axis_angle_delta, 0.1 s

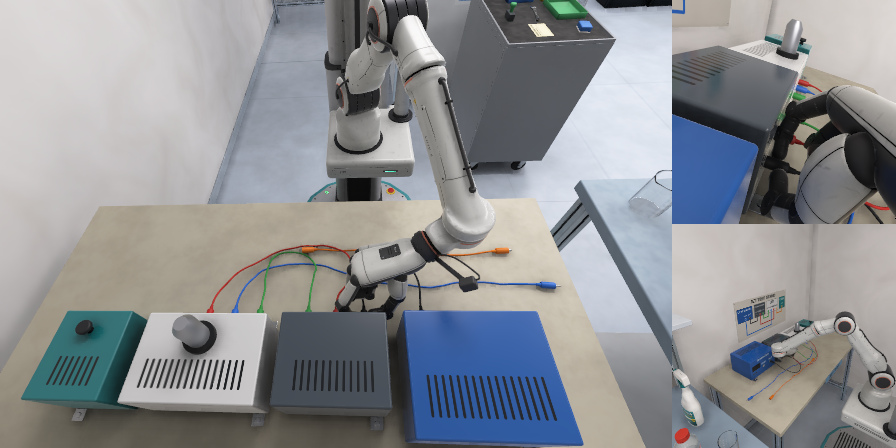R 715 2 893, 37 -26 -89, -2 -96 27, 3, tips 29 48 154, 37 81 158, 9 64 89, -15 61 79, -32 60 72. Base. Camera 955 -2 1564, -58 -7 -81, -3 100 -6

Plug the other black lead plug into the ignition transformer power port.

position: -0.2 0.1 1.0; rotation: -0.04 0.06 1.00 1.5; gripper: 1.1; thumb: -0.2 -0.6 0.1; index: -0.4 1.0 0.0; middle: 0.0 -0.1 0.7; ring: 0.0 -0.1 0.2; little: 0.0 0.0 0.4
base: 0.0 0.0 0.0
